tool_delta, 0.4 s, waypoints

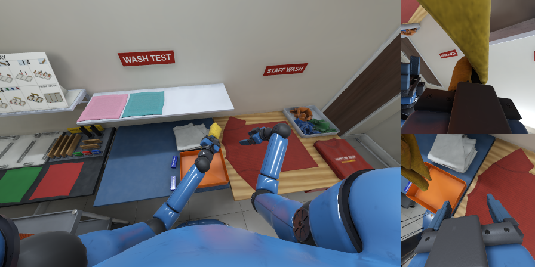R 277 657 479, -42 81 41, 70 0 71, 85. L 85 602 480, 35 7 93, -79 -51 33, 8. Base. Head -6 52. Camera 1761, 0 79 62, 100 0 0

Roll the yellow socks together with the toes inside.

R500500500 L536480506500501532492 B500500500 E500500
